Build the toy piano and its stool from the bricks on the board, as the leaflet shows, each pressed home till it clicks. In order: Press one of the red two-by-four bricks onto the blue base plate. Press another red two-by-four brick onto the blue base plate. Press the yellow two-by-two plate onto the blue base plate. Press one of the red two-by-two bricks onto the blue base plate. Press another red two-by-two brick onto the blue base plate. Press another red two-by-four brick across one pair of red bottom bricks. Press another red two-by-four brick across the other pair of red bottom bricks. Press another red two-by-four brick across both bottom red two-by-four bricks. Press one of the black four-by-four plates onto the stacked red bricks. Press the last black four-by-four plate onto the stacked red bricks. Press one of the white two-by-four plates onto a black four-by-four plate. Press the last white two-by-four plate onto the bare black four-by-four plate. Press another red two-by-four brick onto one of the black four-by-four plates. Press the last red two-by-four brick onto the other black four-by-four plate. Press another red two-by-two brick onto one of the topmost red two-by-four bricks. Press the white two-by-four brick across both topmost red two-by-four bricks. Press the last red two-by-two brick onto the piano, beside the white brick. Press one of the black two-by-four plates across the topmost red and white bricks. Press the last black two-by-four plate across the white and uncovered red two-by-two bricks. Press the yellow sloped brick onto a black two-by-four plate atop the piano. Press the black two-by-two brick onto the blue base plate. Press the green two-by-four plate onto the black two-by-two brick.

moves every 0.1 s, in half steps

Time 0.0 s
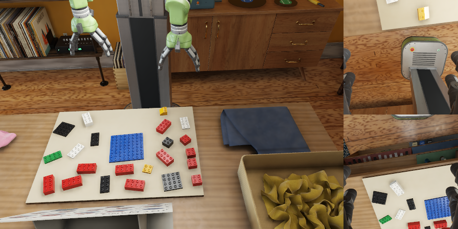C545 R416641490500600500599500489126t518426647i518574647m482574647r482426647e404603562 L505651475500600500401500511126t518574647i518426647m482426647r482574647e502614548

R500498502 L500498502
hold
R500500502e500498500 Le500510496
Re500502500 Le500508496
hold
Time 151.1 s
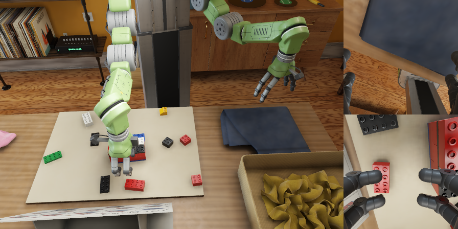C545 R460683379500600502507498600042t518471630i518529631m482528630r482471630e453629457 L597669454500600500409500458126t518574647i518426647m482426647r482574647e557630515

R538540440498516500500
R525532463496510500500
R514520481
R505510493496502498500
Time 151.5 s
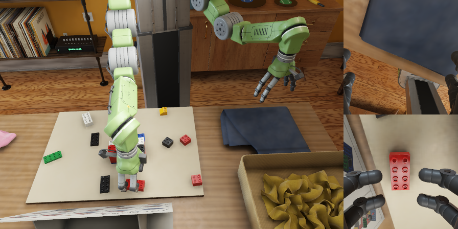C545 R464689371499600501513499599042t518471630i518529631m482528630r482471630e456626448 L597669454500600500409500458126t518574647i518426647m482426647r482574647e557630515

hold
hold
hold
hold
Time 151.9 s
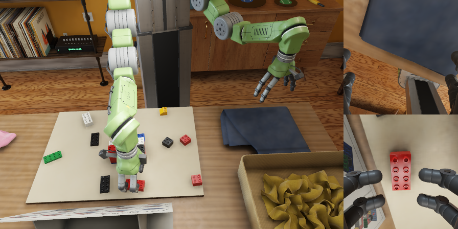C545 R465690371500600500513500599042t518471630i518529631m482528630r482471630e456626448 L597669454500600500409500458126t518574647i518426647m482426647r482574647e557630515

R498516502
R498532502
R498536502
R500528502
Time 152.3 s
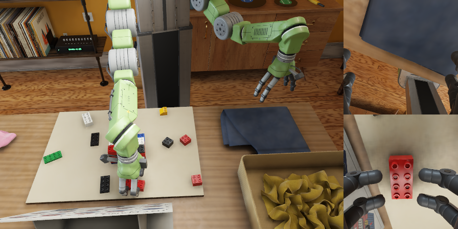C545 R464696371500600500513500599042t518471630i518529631m482528630r482471630e456628447 L597669454500600500409500458126t518574647i518426647m482426647r482574647e557630515

R500520502
R500512502
R498506502
hold
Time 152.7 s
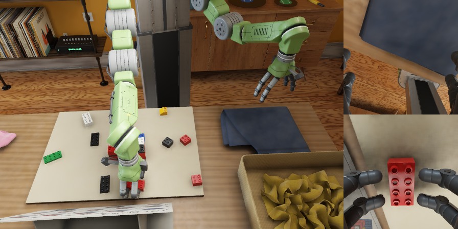C545 R464699371500600500513500599042t518471630i518529631m482528630r482471630e456628447 L597669454500600500409500458126t518574647i518426647m482426647r482574647e557630515

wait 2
Rt501505500i500495500m500495500r500505500
Rr500510500
Ri500495500m500495500r500505500
Rt500502500i500495500m500495500r500505500
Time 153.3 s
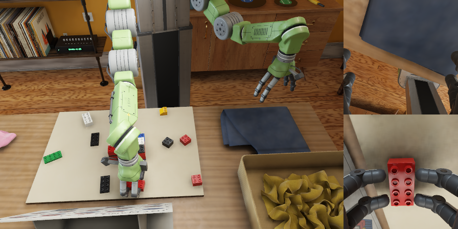C545 R464699371500600500513500599033t519476630i518524631m482524630r482478630e456628447 L597669454500600500409500458126t518574647i518426647m482426647r482574647e557630515

Ri500495500m500495500r500503500
Rt500502500i500496500
Rt500503500i500499500m500501500r500499500
Rt500499500i500499499m500499499r500501499
Rt500502498i500494497m500494497r500506497
Rt500502499
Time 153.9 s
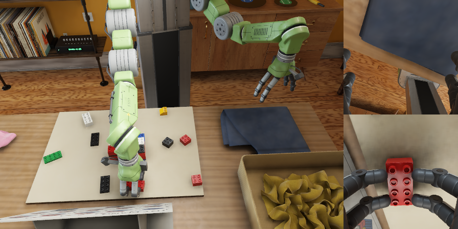C545 R464699371500600500513500599026t519478630i518520630m482521630r482479630e456628447 L597669454500600500409500458126t518574647i518426647m482426647r482574647e557630515

Ri500494498m500494498r500506498
Rt500503499i500494498m500494498r500507498
R500498502i500493498m500493498r500508498
R500496502t500504498i500492497m500492497r500509497
R500488504500498500500m500491496
R499478506t500505498i500491496m500490496r500511496
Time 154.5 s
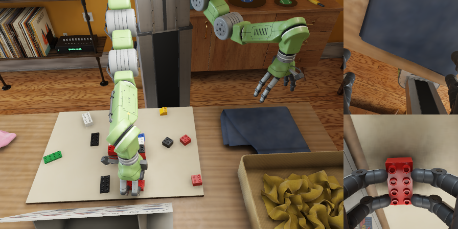C545 R465697371500600500512500599026t519478630i518520630m482520630r482479631e456628448 L597669454500600500409500458126t518574647i518426647m482426647r482574647e557630515

R497466514500498500500i500490496r500512495
R499454528500496500500t500506497i500489495m500489495r500512494
R499442546500492500500t500507497m500488495r500513494
R498434562500486500500t500506497m500489495
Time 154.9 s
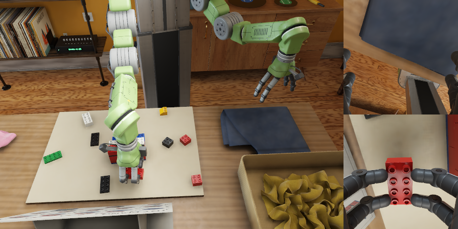C545 R464687378500600499508501600026t519478630i518520630m482520631r482479631e456630454 L597669454500600500409500458126t518574647i518426647m482426647r482574647e557630515

R497432575502482500500i500490495r500512494
R496438579502478502500m500490495
R496458577502480502500i500491496r500511495
R497486571504482500500t500505498m500491496
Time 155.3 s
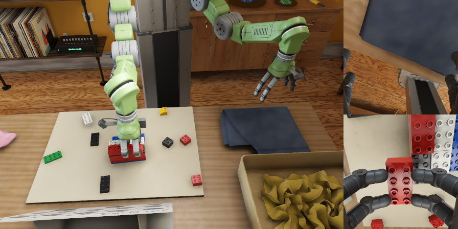C545 R464676394500600498494502600026t519478630i518520630m482520631r482479631e455632468 L597669454500600500409500458126t518574647i518426647m482426647r482574647e557630515

R498504557504488500500
R498510538504492500500
R498506520
hold
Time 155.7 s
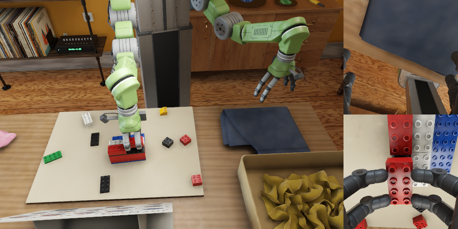C545 R464677401500600500488500599026t519478630i518520630m482520631r482479631e454634475 L597669454500600500409500458126t518574647i518426647m482426647r482574647e557630515

Rr500510495
Ri500492496
hold
R502504504
R504512504498500498500
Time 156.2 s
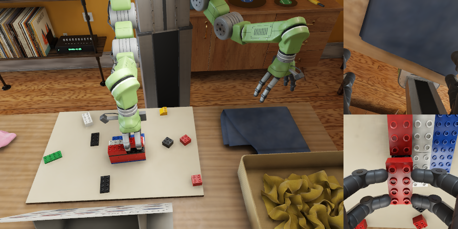C545 R464678401500600500488500599026t519478630i518520630m482520631r482479631e454634475 L597669454500600500409500458126t518574647i518426647m482426647r482574647e557630515

R504518502496502498500
R502522502
R498520502
R494518505
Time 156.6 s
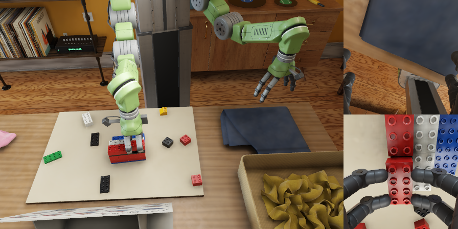C545 R464682401501600499489501599026t519478630i518520630m482520631r482479631e454637476 L597669454500600500409500458126t518574647i518426647m482426647r482574647e557630515

R495516507
R496512504
R498512502
R498520504500500498500
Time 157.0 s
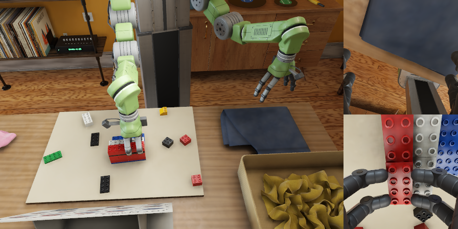C545 R464685401501600498489502599026t519478630i518520630m482520630r482479631e454638477 L597669454500600500409500458126t518574647i518426647m482426647r482574647e557630515

R498530504
R499538506502500498500t500506497i500490497m500490496r500512494
R499540506t500507497i500487495m500487495r500514494
R499536506502500504500t500509497i500485495m500485495r500516494
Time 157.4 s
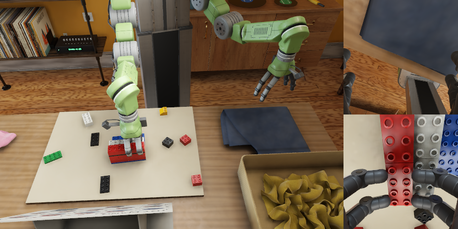C545 R464686401503600497489504599027t519478629i518520628m482520629r482479629e453639477 L598669455500600500409499458126t518574647i518426647m482426647r482574647e557630515

R499534506503500506500m500484494r500517493
R499534506504500504500t500510497i500484495
hold
hold
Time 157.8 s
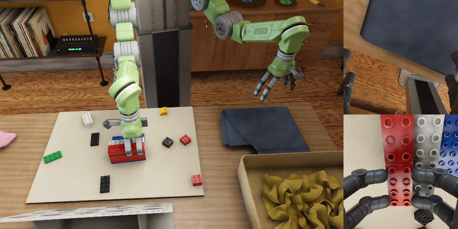C545 R464686401500600496489504599026t519478629i518520628m482520628r482478629e454639478 L598669455500600500409499458126t518574647i518426647m482426647r482574647e557631515

R498518504506500499500t500505498i500492498m500492498r500509497
R498504502t500499500i500499500m500499500r500501500
R498502502504500498500i500501500m500501500r500499500
R498502502t500498500i500502500m500502500r500498500
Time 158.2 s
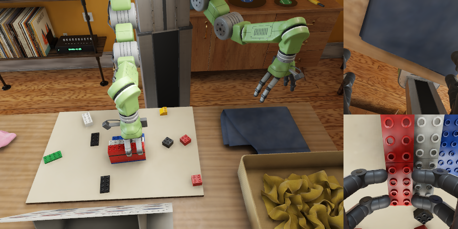C545 R464686401502600499489501599027t519478629i518521628m482521629r482479629e454639477 L598669454500600500409500458126t518574647i518426647m482426647r482574647e557631515

R498500502t500497500i500502500m500502500r500497500
R498498502t500496500i500503500m500503500r500497500
R500492502t500495501i500506501m500506501r500495501
R500488502
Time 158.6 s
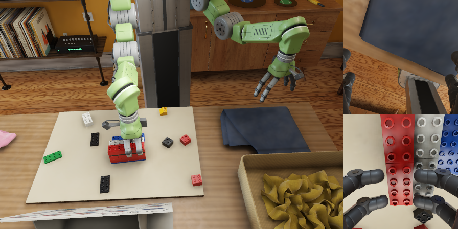C545 R464686401502600499489501599035t519473630i518524629m482524629r482475629e454638477 L597669454500600500409500458126t518574647i518426647m482426647r482574647e557630515

R506480503500504502500i500504502
R515474509500508502500m500502501
R538474514500518500500i500502501r500499500
R560478518500530500500m500501501
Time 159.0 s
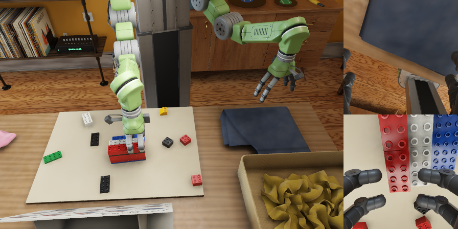C545 R468681402501600498496502600041t519471630i518528630m482528630r482472630e455637477 L597669454500600500409500458126t518574647i518426647m482426647r482574647e557630515

R579488524502546500500
R591500529502558500500
R595516531502564500500
R593526529500566500500
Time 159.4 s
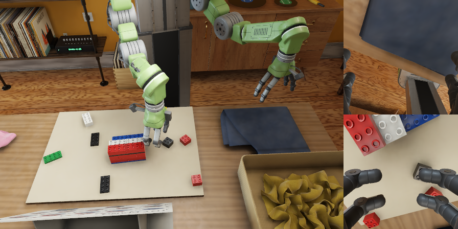C545 R486681408500600499535501594042t519471630i518529630m482528631r482472630e461639478 L598669454500600500409500458126t518574647i518426647m482426647r482574647e557630515

R591532529500566500500
R589532529502562498500
R579526526502550498500
R562520522500536498500
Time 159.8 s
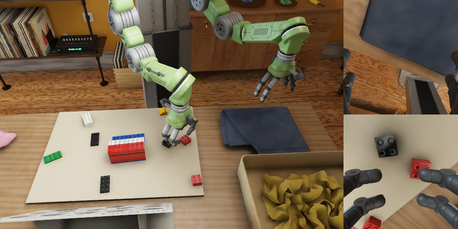C545 R505688414499600500572501570042t519471630i518529630m482528631r482472630e468643478 L598669454500600500409500458126t518574647i518426647m482426647r482574647e557630515

R542514514500522498500
R525508510500512498500
R511502505
R500500502
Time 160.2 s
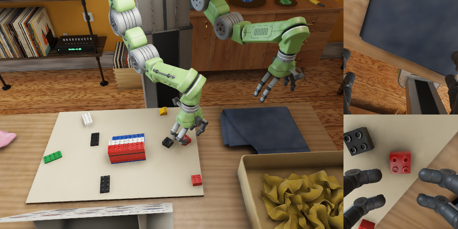C545 R512690416499600500579501561042t519471630i518529630m482528631r482472630e470644478 L598669454500600500409500458126t518574647i518426647m482426647r482574647e557630515

hold
hold
hold
hold
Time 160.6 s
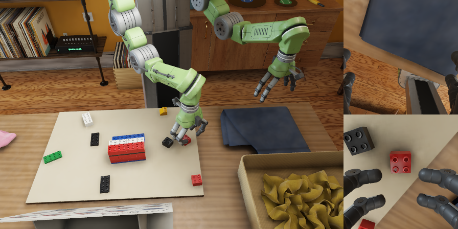C545 R512690416499600500579500562042t519471630i518529630m482528631r482472630e470644478 L598669454500600500409500458126t518574647i518426647m482426647r482574647e557630515

R500516502
R500532502500500498500
R498534502
R496528500
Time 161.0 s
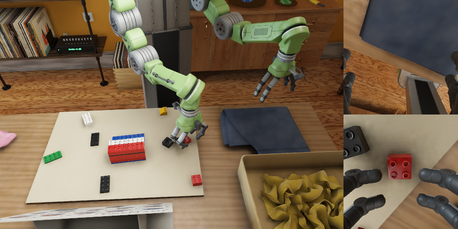C545 R512696416500600500579500562042t519471630i518529630m482528631r482472630e470646479 L598669454500600500409500458126t518574647i518426647m482426647r482574647e557630515

R498522500
R498514502
R498506502
hold
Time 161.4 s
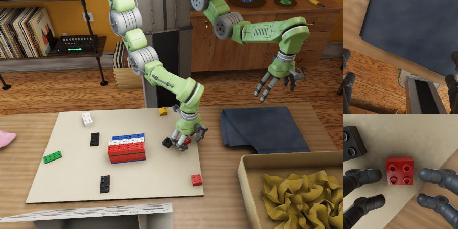C545 R512699416500600500579500562042t519471630i518529630m482528631r482472630e469647479 L598669454500600500409500458126t518574647i518426647m482426647r482574647e557630515

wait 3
Rt499504500i500497500m500497500r500502500
Rt499509500i500492500m500492500r500508500
Rt500507500i500494500m500495500r500506500
Rt500503499i500494498m500494498r500506498
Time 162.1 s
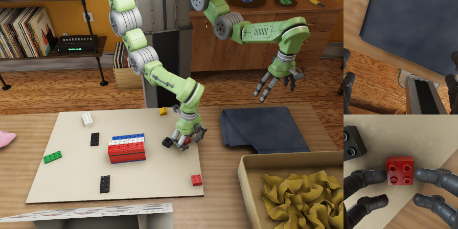C545 R512699415500600500579500562029t518478630i518523630m482523631r482477630e469647479 L598669454500600500409500458126t518574647i518426647m482426647r482574647e557630515

Rt500497500i500499500m500498500r500501500
Rt500500501i500496500m500495500r500504500
Rt500502501i500496501r500503501
Rt500505500i500501501r500504501
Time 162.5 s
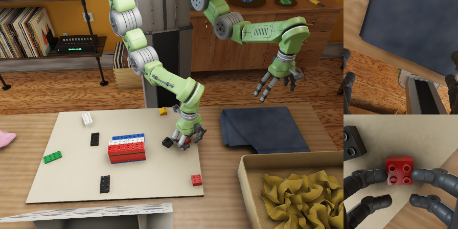C545 R512699416500600500579500562027t518478631i518521631m482518630r482481630e469647479 L598669454500600500409500458126t518574647i518426647m482426647r482574647e557630515

Rt500502499i500497499m500497499r500502500
Rt500503498i500494497m500496498r500504498
Rt500504498i500492497m500495498r500504498
hold
hold
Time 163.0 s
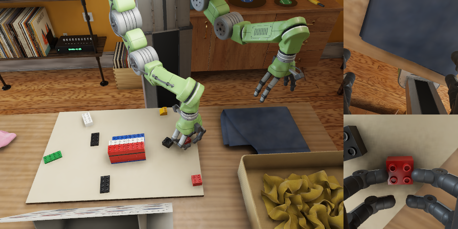C545 R512698415500600500579500562026t518479630i518520630m482514629r482485629e470647479 L598669454500600500409500458126t518574647i518426647m482426647r482574647e557630515

R498496502
R498490502
R496480500r500501500
R490472499500502500500t500505498i500492497m500499499r500502499
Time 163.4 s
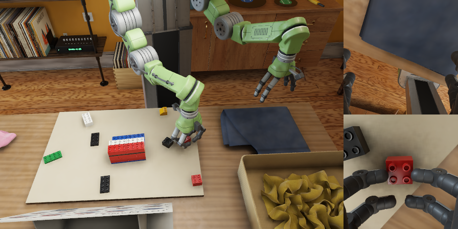C545 R512696415500600500579500561026t518479631i518520630m482512628r482486628e469647479 L598669454500600500409500458126t518574647i518426647m482426647r482574647e557630515

R475462494500504500500t500507497i500490497m500496499r500504499
R455454488500508500500t500508497i500489496m500495499r500505499
R432448479500514500500t500509496i500488495m500495499r500504499
R413448474500518500500t500507497i500490496m500499500r500501500
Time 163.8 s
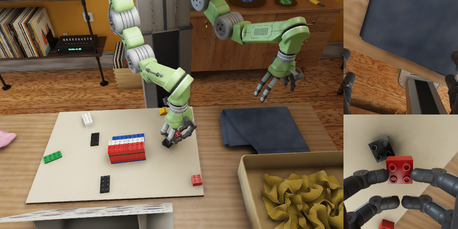C545 R501686412501600500583500555025t518479632i518520631m482508627r482491627e466645478 L598669454500600500409500458126t518574647i518426647m482426647r482574647e557630515

R405448471500520502500t500506497i500492496m500503501r500497501
R405450469502522502500t500505498i500493497m500505502r500496502
R405452469502526502500t500504498i500494498r500496502
R403458471500526502500i500495498m500503502r500496502
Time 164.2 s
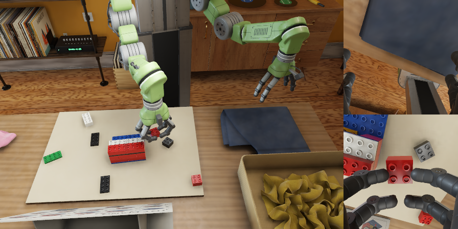C545 R480676405501600500592499540025t518479632i518520631m482512629r482487629e460640476 L597669454500600500409500458126t518574647i518426647m482426647r482574647e557630515

R399472470500528502500t500503498m500503501
R394488468500528502500i500496498m500502501
R394500468500526500500m500502501
R399508470500524500500r500499500
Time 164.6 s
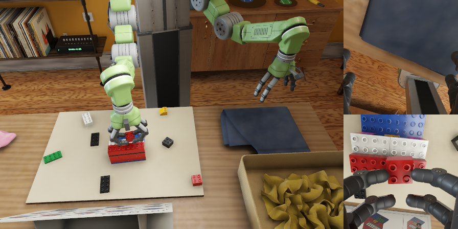C545 R458674399501600500598499521025t518479631i518520631m482514630r482485630e453637472 L597669454500600500409500458126t518574647i518426647m482426647r482574647e557630515

R413512474500520502500
R432514481498514502500
R453512489498508502500i500495498m500499500r500501500
R471508493t500504498i500494497m500498499r500501499
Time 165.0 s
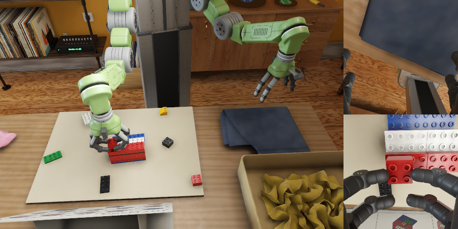C545 R445677394501600500599499512025t518479631i518520631m482514630r482485630e448638468 L597669454500600500409500458126t518574647i518426647m482426647r482574647e557630515

Rr500502499
R496500500
R500498502
hold
hold
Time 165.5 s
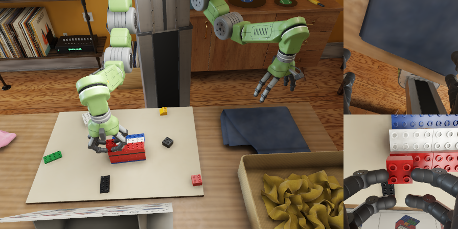C545 R444677394500600500599500512025t518479631i518520631m482513629r482486629e448638467 L597669454500600500409500458126t518574647i518426647m482426647r482574647e557630515

hold
R500504502502502502500t500504499r500499500
R500508502
R500508502502502502500
R500506502m500501500
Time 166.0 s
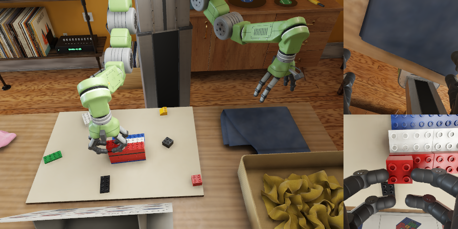C545 R444679394499600502599501511025t518479632i518520631m482513629r482485629e448638467 L597669454500600500409500458126t518574647i518426647m482426647r482574647e557630515

R500506502i500495498
R500508502t500503498
R500514504
R500522504t500504498
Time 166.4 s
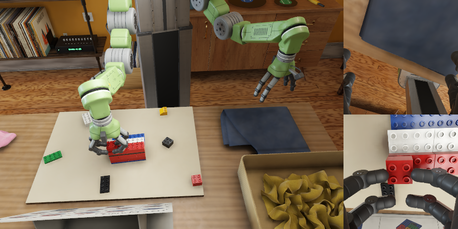C545 R444680394499600502599501511026t518479631i518520631m482514629r482485629e448639467 L597669454500600500409500458126t518574647i518426647m482426647r482574647e557630515

R500530504504500500500t500505499i500493498m500498500r500502500
R501530506t500506499i500491498m500497499r500503499
R501530506500500500500t500506499i500492499
R499528508494500499500
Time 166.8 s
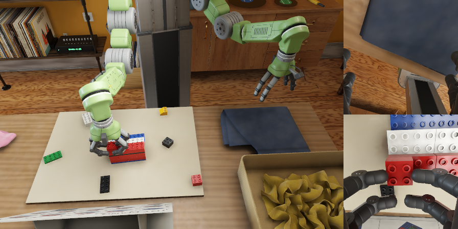C545 R444682394498600502599502511026t518478629i518520629m482511629r482488629e448640466 L598669455500600500409499458126t518574647i518426647m482426647r482574647e557630515

hold
hold
hold
R498512504502500498500t500503500i500495500
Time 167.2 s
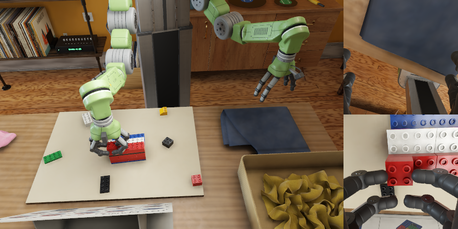C545 R444682394498600500599502511027t518478629i518521628m482511629r482488628e448641468 L598669454500600500409500458126t518574647i518426647m482426647r482574647e557630515

R498500502504500500500t500499500i500499500
R498498502i500501500m500501500r500499500
Rt500498500i500502500m500502500r500498500
R498496504t500497500i500503500m500503500r500497500
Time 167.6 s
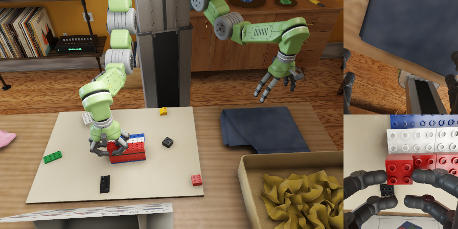C545 R444681394499600502599501511028t518477629i518521629m482512629r482487628e448640467 L597669454500600500409500458126t518574647i518426647m482426647r482574647e557630515

Rt500497500i500503500m500504500r500496500
R500490502t500492502i500508501m500513501r500487501
R500486502t500495502m500514501r500487501
R496476504t500498502i500504502m500512502r500489502
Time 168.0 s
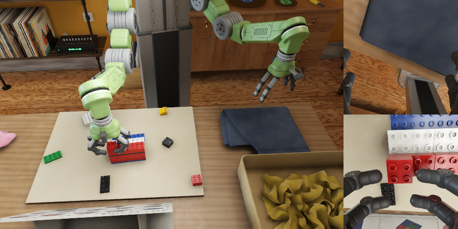C545 R444680394499600501599501511041t518470630i518528629m482522629r482477629e448639467 L597669454500600500409500458126t518574647i518426647m482426647r482574647e557630515

R489470509i500501501
R466472523500496498500t500501500
R440478542500494498500
R417490556500490500500
